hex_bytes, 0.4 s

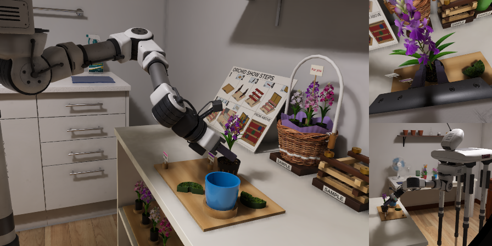R 138 311 776, 74 59 31, 39 -1 -92, 24. Base. Camera 398, 2 28 96, 100 -6 0

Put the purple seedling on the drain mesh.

807805815800800800FF2800800800
